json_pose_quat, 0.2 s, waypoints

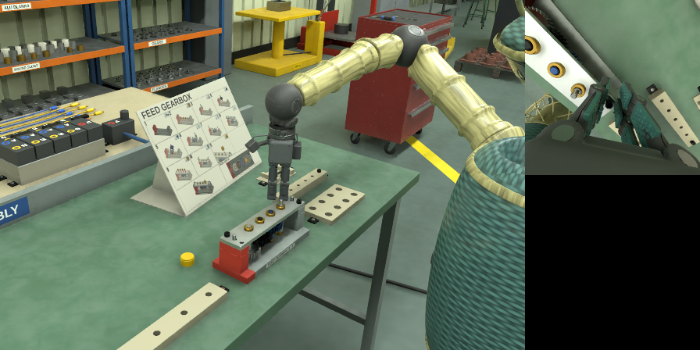R 592 65 932, 0 -1 -100, 55 -83 1, 19. Base. Camera -40 1022 1527, 52 -73 -44, -80 -60 4
{"arm": {"position": [0.592, 0.065, 0.932], "rotation": [0.003, 0.958, 0.288, 0.000], "gripper": 0.019}, "base": [0.000, 0.000, 0.000]}

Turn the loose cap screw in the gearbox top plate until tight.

{"arm": {"position": [0.588, 0.070, 0.932], "rotation": [0.003, 0.897, 0.442, 0.001]}}
